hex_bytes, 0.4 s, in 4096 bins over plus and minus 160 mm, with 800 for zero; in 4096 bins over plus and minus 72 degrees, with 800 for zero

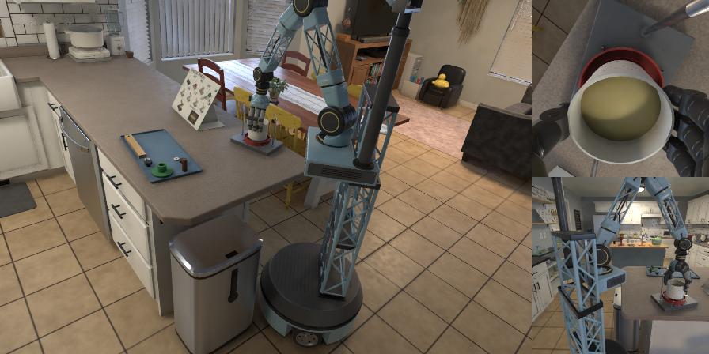R 35 788 1845, -1 100 1, -24 1 -97, 104, tips 0 -64 176, 30 56 178, 0 63 178, -30 54 178. Base. Camera 923, 5 52 85, 100 -10 0

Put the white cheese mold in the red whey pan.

80880E8847F27FE8006AD800800800800800800800800800800800800800800800
